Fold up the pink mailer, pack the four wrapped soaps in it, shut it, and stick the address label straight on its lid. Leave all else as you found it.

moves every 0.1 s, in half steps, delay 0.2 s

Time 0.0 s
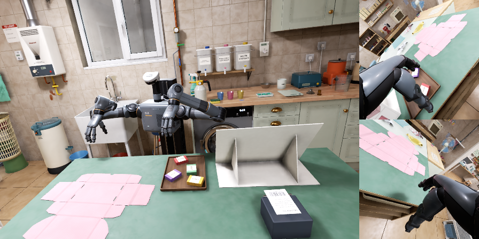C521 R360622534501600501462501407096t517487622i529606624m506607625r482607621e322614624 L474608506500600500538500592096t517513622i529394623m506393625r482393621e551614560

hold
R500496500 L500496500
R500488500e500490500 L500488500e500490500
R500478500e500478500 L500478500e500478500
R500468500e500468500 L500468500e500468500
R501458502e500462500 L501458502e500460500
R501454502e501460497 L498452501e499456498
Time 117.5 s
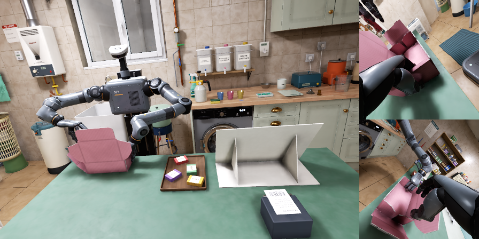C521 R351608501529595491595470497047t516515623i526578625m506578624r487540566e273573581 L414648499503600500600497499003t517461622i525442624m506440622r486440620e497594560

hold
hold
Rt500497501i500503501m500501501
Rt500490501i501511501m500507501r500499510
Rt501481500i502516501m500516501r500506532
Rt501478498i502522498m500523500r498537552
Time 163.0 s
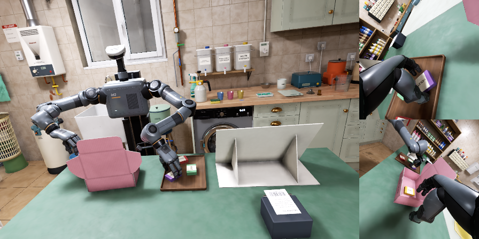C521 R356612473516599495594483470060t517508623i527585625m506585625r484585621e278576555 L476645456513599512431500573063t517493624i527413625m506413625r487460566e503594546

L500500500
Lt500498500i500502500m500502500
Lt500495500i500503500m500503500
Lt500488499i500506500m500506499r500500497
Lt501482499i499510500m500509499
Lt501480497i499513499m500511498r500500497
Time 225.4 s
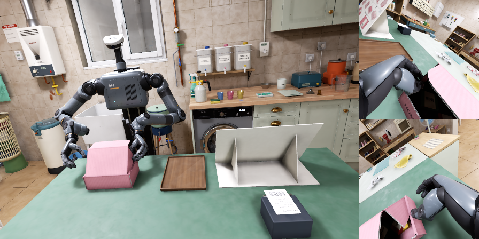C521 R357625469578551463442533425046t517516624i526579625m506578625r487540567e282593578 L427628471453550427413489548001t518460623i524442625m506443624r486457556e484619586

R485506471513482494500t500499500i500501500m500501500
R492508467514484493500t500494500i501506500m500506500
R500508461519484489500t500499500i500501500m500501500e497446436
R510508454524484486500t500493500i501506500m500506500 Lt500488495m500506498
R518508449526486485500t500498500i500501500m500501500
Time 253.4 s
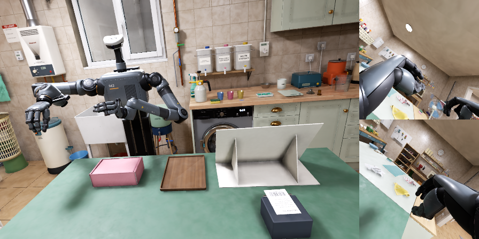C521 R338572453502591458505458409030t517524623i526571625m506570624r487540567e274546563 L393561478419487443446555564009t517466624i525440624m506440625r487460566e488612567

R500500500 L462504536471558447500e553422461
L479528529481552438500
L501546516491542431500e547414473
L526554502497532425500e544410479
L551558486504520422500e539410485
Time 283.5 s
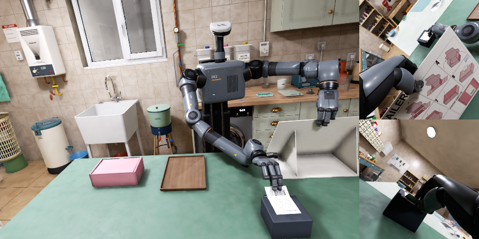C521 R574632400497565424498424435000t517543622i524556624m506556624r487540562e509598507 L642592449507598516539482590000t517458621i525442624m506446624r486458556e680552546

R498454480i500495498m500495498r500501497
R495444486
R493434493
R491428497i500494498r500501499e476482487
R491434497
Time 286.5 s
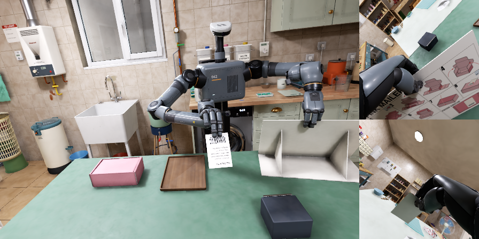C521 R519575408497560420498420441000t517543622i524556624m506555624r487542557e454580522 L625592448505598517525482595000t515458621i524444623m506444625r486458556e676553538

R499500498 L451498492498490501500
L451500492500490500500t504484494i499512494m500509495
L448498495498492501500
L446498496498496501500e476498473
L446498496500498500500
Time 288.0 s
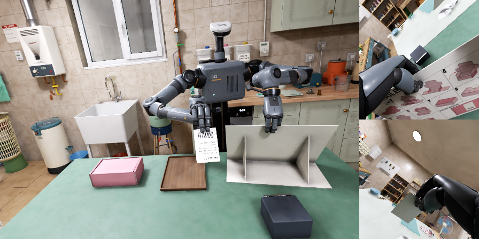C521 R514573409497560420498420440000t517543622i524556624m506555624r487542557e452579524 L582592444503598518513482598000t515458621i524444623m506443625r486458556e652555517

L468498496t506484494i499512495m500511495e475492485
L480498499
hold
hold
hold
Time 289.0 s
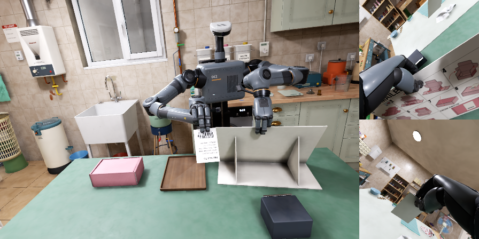C521 R515572409497560420498420440000t517543622i524556624m506555624r487542557e452579524 L574592443502599517513483598000t516458622i524444623m506443625r486458556e648554514

Lt506484493m500512494
hold
L500500500500498500500
L500500500500490500500
L501500502500482500500
L501500502500478500500
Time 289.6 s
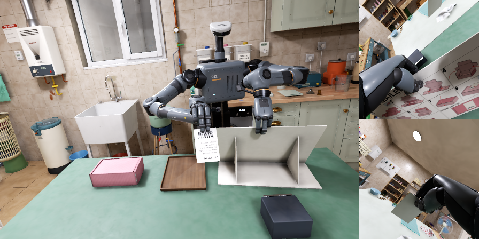C521 R515572409497560420498420440000t517543622i524556624m506555624r487542557e452579524 L574592443502598517510483598000t516458622i524444623m506443625r486458556e647554514

L501500502500478500500t505488495i499509496m500509495
L501500502500486500500t502495499i500502499m500503499
Lt501500500i500499500m500500499
Lt500501500i500498500m500499500
Lt500499499i500499500m500501499
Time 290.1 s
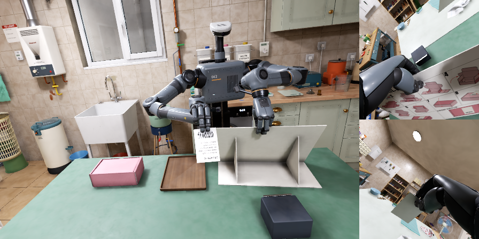C521 R515572409497560420498420440000t517543622i524556624m506555624r487542557e452579524 L574592443500598518496482598001t516459622i524444623m506441625r486458556e646554513

Lt501500500m500501500
L500500500500502500500t501502500i500497500m500499499
Lt501510501i501492501m500493499r500501502
Lt501507501i500496501m500496499r500501503
Lt500511501i501492501m500493500r500502508
L500498500500502500500t500505500i500497500m500498500
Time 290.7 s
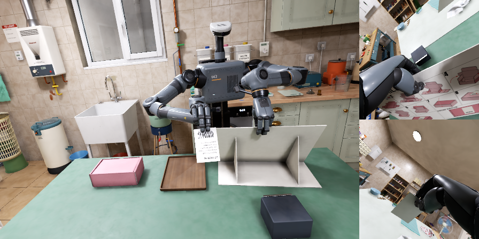C521 R515572409497560420498420441000t517543622i524556624m506555624r487542557e452579524 L574592443500598518497482598013t517466623i525437624m506436624r487458558e646555513

L499492496500506500500t500508500i501492500m500494500r500501506
Ri499493498r500501499 L499484491500510500500t500503500i500498500m500499500r500500505
L499480491500512500500t500507500i501494500m500494500r500500503
L499474491498510501500t500503501i500498500m500498500
L500458490496506501500t500507500i501494500m500494500
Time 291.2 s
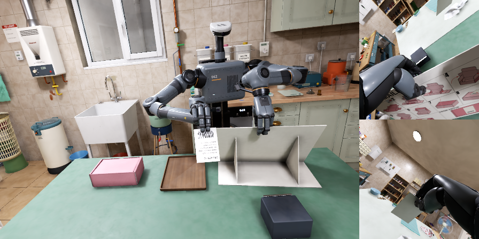C521 R515572409497560420498420440000t517543622i524555624m506555624r486543556e452579524 L574590442501598518502482598026t517474623i526431624m506431624r487460566e646554513

L500436493491502501500
L499418496484500501500t500504500e507466503
L500412500478500500500e512462506
L501442502486500500500
L500480500496500501500
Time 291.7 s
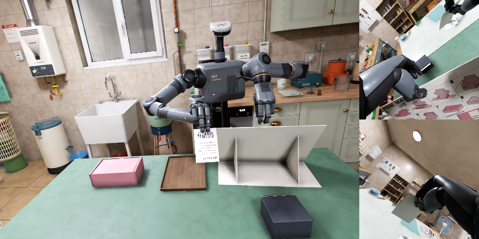C521 R515572409497560420498420440000t517543622i524555624m506555624r486543556e452579524 L574571439500600506506494600040t516481623i526425624m506425625r487460567e647546513

hold
hold
hold
hold
B500500499
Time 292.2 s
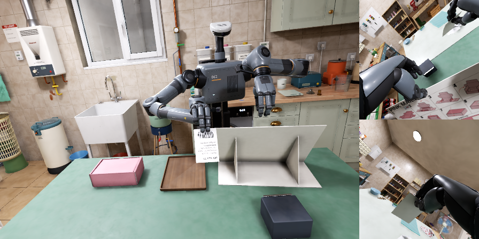C521 R515572409497560420498420440000t517543622i524555624m506555624r486543556e452579524 L574569439500600504506496600040t516482623i526425624m506425625r487460567e647545514

B500500495
B500500489
B500500482
L498500501 B500500476
R496498501 L497500502 B500500470
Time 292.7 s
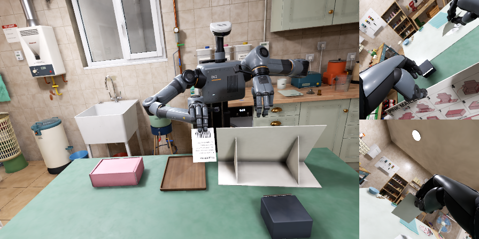C521 R510572410495560420496420441000t517543622i524555624m506555624r486543556e451579526 L570569439500600504509496600040t516482623i526425624m506425625r487460567e645545511

B500500466
R498500501 B500500461
B500500457
R498500501 B500500451
L498498501 B500500446
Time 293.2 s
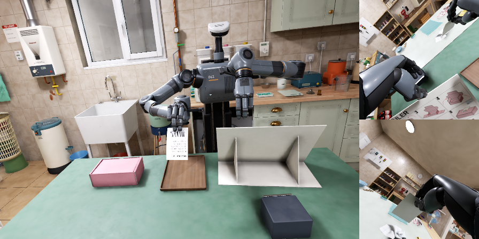C521 R485572418484560421488420442000t517543622i524555624m506555624r486543556e442579542 L549569439501600504522496597040t516482623i526425624m506425625r487460567e633545500

B500500442
B500500438
L498500501 B500500434
Rt501506498i499493497 B500500430
R499500503 B500500427
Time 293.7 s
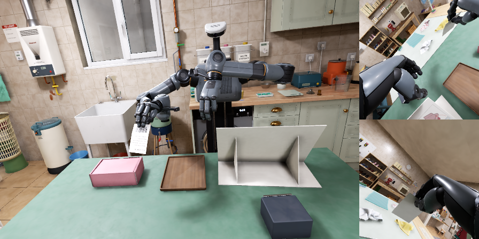C521 R448572439467560427476420446000t517543622i524555624m506555624r486543556e434579569 L515569445502600504543496590040t516482623i526425624m506425625r487460567e610545486

B500500424
R499498503 B500500421
B500500418
B500500417
L499500503 B500500415
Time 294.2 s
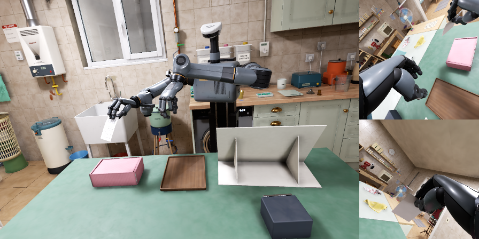C521 R412572473449560438463420454000t517542622i524554624m506555624r486543556e432579598 L478569461503600503565496576040t516482623i526425624m506425625r487460567e585545477

B500500414
B500500413
L500498500 B500500413
B500500413
B500500413
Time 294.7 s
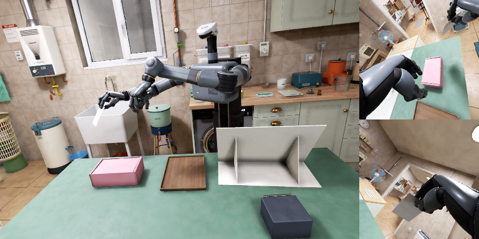C521 R380572531431560459449420469000t517542622i524554624m506555624r486543556e443578645 L437569497504600502587496549040t516482623i526425624m506425625r487460567e539545476

B500500414
B500500416
B500500418
B500500420
B500500422
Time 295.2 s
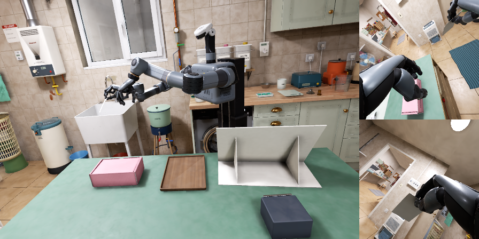C521 R369572590422560483442420487000t517542622i524554624m506555624r486543556e465578679 L413569540504600501598496519040t516482623i526425624m506425625r487460567e503545488

B500500425
B500500428
B500500433
B500500436
B500500440
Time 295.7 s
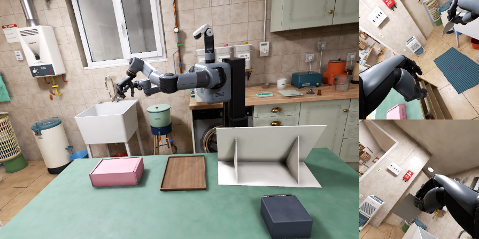C521 R376572643420560505441420504000t517542622i524554624m506555624r486543556e493578701 L404569582504600500600496491040t516482623i526425624m506425625r487460567e476545507

R501500497 L502500496 B500500443
B500500448
B500500454
R501498497 B500500459
B500500464
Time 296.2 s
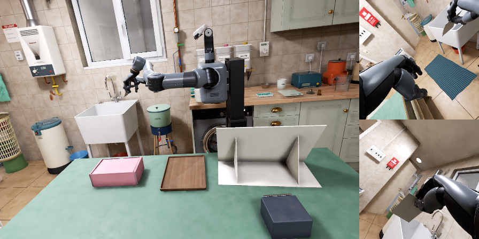C521 R389572676422560520442420515000t517542622i524554624m506555624r486543556e512579711 L405569612504600499596496472040t516482623i526425624m506425625r487460567e463545522

B500500469
R499500498 B500500474
R499500498 B500500480
L501500497 B500500486
R499498496 L499500496 B500500492
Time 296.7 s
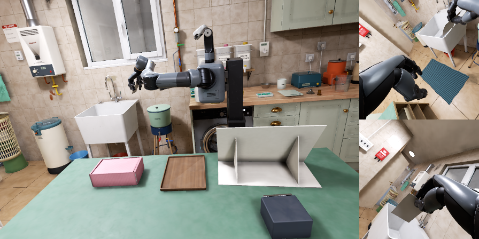C521 R401572697426560530445420522000t517542622i524554624m506555624r486543556e530579716 L409569631504600498592496460040t516482623i526425624m506425625r487460567e454545537

B501500497
B508500500
B519500500
R494504502500500500500 L494502502500500500500 B532500500
B543500500
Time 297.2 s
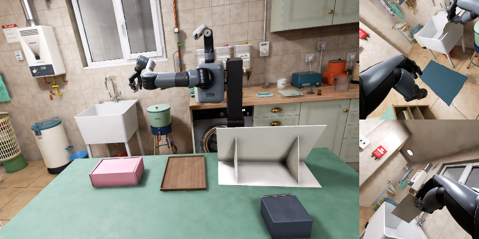C521 R400571699426559531446419523000t517542622i524554624m506555624r486543556e528579717 L407568633503600499591496459040t516482623i526425624m506425625r487460567e449545539

B552500501
B556500501
B558500501
B555500500
B551500500
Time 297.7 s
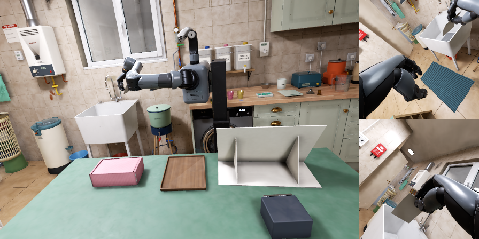C521 R374573705426559531445420523000t517542622i524554624m506555624r486543556e507579722 L381569639504600498591496459040t516482623i526425624m506425625r487460567e428545543

B542500500
B533500500
B520500500
B508500501
B500500505
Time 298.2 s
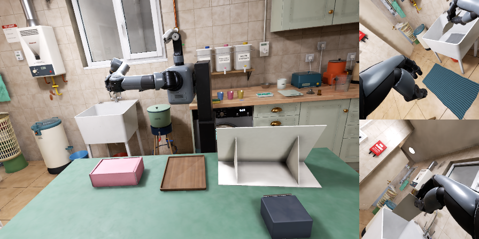C521 R350573710426560531445420523000t517542622i524554624m506555624r486543556e480579727 L357570644504600498591496459040t516482623i526425624m506425625r487460567e402545549

B499500513
B500500524
R493502497 L495502496 B500500535
L491504494 B500500544
R497500495 B500500551
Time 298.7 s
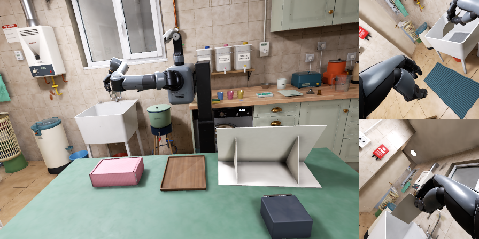C521 R345572700424559526444419520000t517542622i524554624m506555624r486543556e472579725 L356569634503600498594496465040t516482623i526425624m506425625r487460567e405545542

B500500558
R505498497 B500500563
L502500499 B500500569
B500500573
B500500578
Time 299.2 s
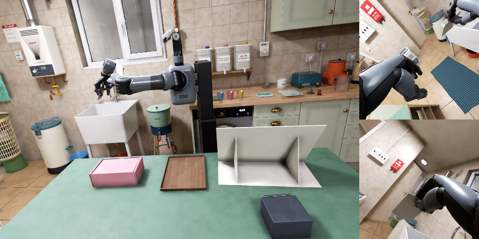C521 R329572666420559511441419508000t517542622i524554624m506555624r486543556e452579717 L353569604504600499599496484040t516482623i526425624m506425625r487460567e417545526

R501498497 B500500580
L503498498 B500500582
R502498499 B500500583
B500500582
B500500580
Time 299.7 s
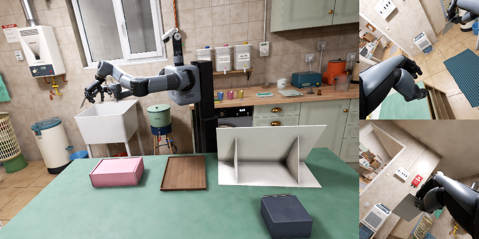C521 R318572610421559487441420491000t517542622i524554624m506555624r486543556e421579696 L360569558504600501599496513040t516482623i526425624m506425625r487460567e444545503

B500500576
B500500572
B500500566
B500500560
R501500504 B500500553
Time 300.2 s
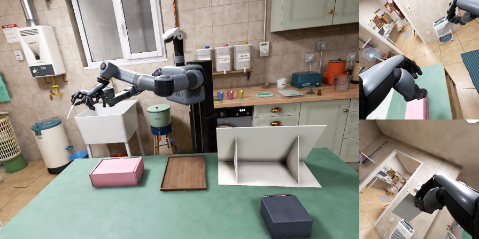C521 R324572556427559465447420474000t517542622i524554624m506555624r486543556e398579667 L379569517504600502591496541040t516482623i526425624m506425625r487460567e476545489

B500500545
L499500503 B500500536
R499498503 L498498504 B500500528
B500500519
R498500504 B500500509
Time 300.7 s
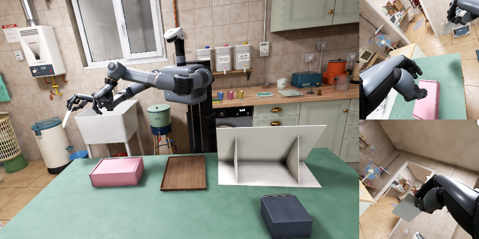C521 R335572525435559453452420465000t517542622i524554624m506555624r486543556e388579646 L396569496503600502582496556040t516482623i526425624m506425625r487460567e498545485

R498500504 L498500501
hold
hold
L500500500
hold
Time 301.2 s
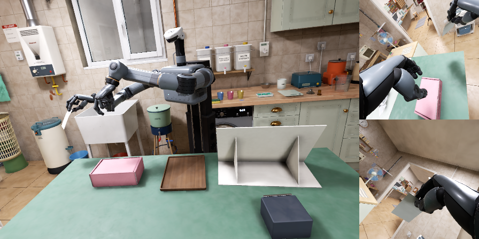C521 R337572521436559451453420464000t517542622i524554624m506555624r486543556e387579642 L398569494503600502581496558040t516482623i526425624m506425625r487460567e502545485

hold
R530516480500488500500 L515524473500506500500t500499500i500501500
R561534458498476501500 L531548442500512500500i500499500
R575542446498472501500e509528489 L540558428501514502500i500501500m500501500
R573540444498472501500e509524484 L540556428499514503500t500499500i500502500
R573538447500470500500 L537556431499514503500t501495500m500502500r500500499
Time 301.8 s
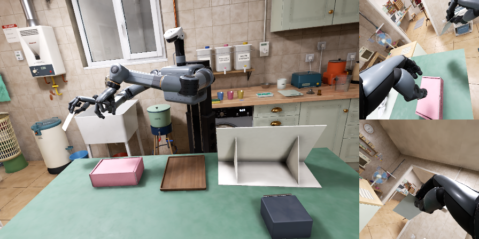C521 R343576517440559446456419461000t517542622i524554624m506555624r486543556e388582641 L401574489503600502584496555039t516481623i526425624m506425625r487460567e507548483

R571540451500470500500 L535556435500514500500t500498500
R567540453498472501500 L533556436500514500500t500496500i500501500m500502500
R569540452498472501500e515532475 L537558433498514501500t501491499i500504500m500505499r500500497
R571540448500470500500e514528471 L539558429499512503500t500501500i500501500m500501500r500500501
R573540447500470500500e521534466 L537556431501512502500t500502500i500499500r500500501
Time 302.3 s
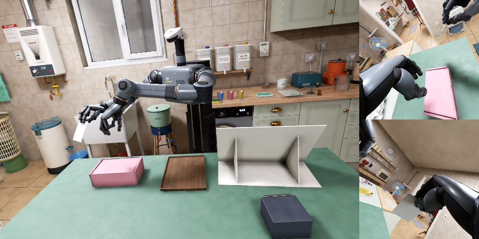C521 R365588500458558430470418451000t517542622i524554624m506555624r486543556e391592634 L412591467502600501591498542033t517477623i526427624m506428624r487460566e524557479

R570538449497472499500e528540463 L535556432500514500500i500499500
R570540449497472499500 L537558433498514501500m500500501
R570540449500470500500 L537556433499514503500i500501500
R571538448500470500500 L534552437501512502500m500501500
R571538448498472501500 L522532461500508500500
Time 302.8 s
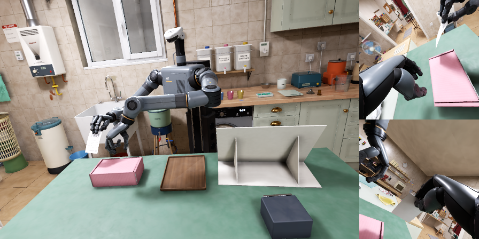C521 R383597487476557421483418446000t517542622i524554624m506555624r486543556e397600625 L421605450501600500595499532033t517478623i526428624m506428625r487460567e531561479

R565540453498474501500 L508510487
R541524472499482498500 L500498500
hold
R499498503
hold
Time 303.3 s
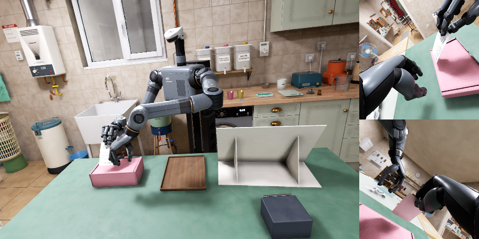C521 R400607474495556417497417444000t517542622i524554624m506555624r486543556e418615611 L426612441500600501597500525032t517478623i526429624m506429625r487460567e532564479

hold
hold
R501498497
hold
hold
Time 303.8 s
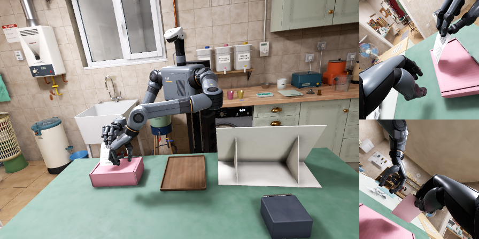C521 R400607474495556417497417444000t517542622i524554624m506555624r486543556e418615611 L425612441500600500597500525032t517478623i526429624m506429625r487460567e532564479

hold
hold
R508518497491500501500
R513538494480500502500e643544457
R517548493475500503500e636528454
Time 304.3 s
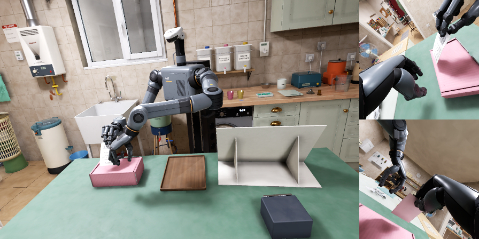C521 R400607474495556417496417444000t517542622i524554624m506555624r486543556e418615611 L425612441500600500597500525032t517478623i526429624m506429625r487460567e532564479

R514544495482500503500e583508469
R507544500488502501500e541502486
R500540510e515504504
R499538520500500500500e500506517
R500538522506500501500e492508527
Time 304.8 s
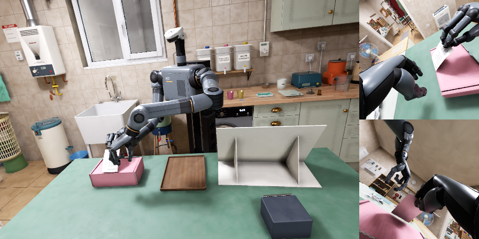C521 R403618473494541409498409460000t517542622i524554624m506555624r486543556e445621602 L425612441500600500597500526032t517478623i526429624m506429625r487460567e532564479

R502534520507500500500e488506528
R502522513e491504518
R499508506503500501500e496502508
hold
R500498500
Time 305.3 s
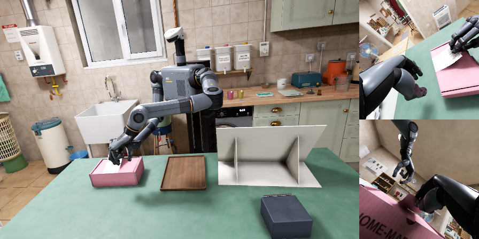C521 R403627478494544410498410456000t517542622i524554624m506555624r486543556e443623608 L425612441500600500597500526032t517478623i526429624m506429625r487460567e532564479

hold
R496500505
R492500510
R491500511
R491500511
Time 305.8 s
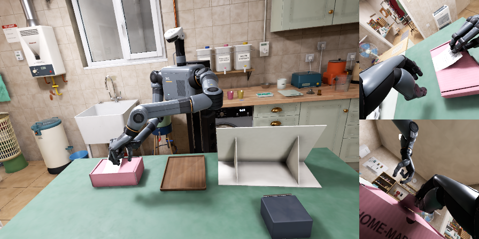C521 R403627478494544411498410456000t517542622i524554624m506555624r486543556e442623609 L425612441500600500597500526032t517478623i526429624m506429625r487460567e532564479

hold
hold
hold
L464508522500508500500
L426518544499518498500e436504506
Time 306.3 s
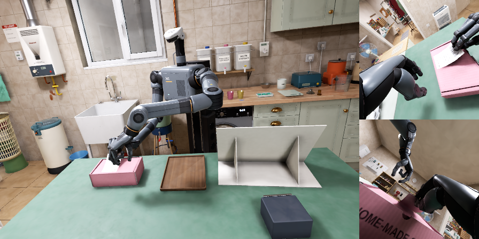C521 R401627480494544411498410456000t517542622i524554624m506555624r486543556e442623610 L425612441500600500597500526032t517478623i526429624m506429625r487460567e532564479

L409522551499522498500
L410522550499522498500
L427526546499520498500
L443532537500516500500
R503498501 L468544524
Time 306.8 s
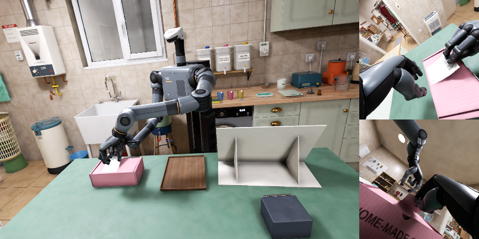C521 R401627480494544411498410456000t517542622i524554624m506555624r486543556e442623610 L408617451501600500599499511032t517478623i526429624m506429625r487460567e516566482

L490554514
L502550506
L502536503
L501518502
Lm500499500
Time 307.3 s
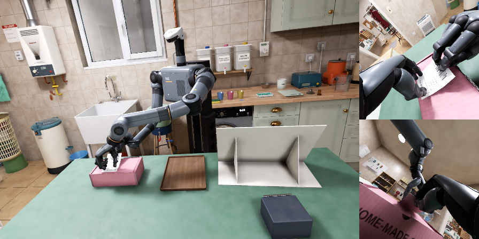C521 R401626480494544411498410456000t517542622i524554624m506555624r486543556e442623610 L400630457502600500600498504032t517478623i526429624m506429625r487460567e507572486

Rt502506498m500497499
Lm500498501
Rt501505499i500495498m500498499 Li500499501
R500498500t500502499i500498499m500499499
R499498498t499500500i500501500m500501500
